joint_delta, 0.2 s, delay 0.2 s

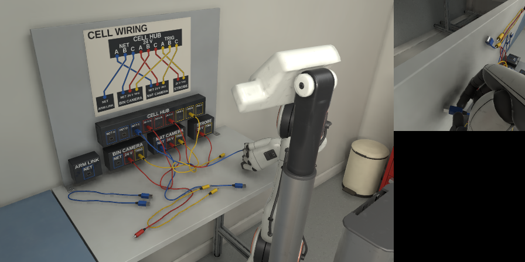R joints 64 3 126 45 77 124, 472 -331 29, 85 -34 -41, 20 92 -35, 0, tips 24 50 154, 26 80 157, 9 64 89, -14 61 79, -31 60 72. Torso joints 339. Base. Camera -317 573 772, 69 -55 -47, -62 -79 1

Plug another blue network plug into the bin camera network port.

R500501501501500498501t500498500i500502500m500500500r500500500l500500500 B500500500
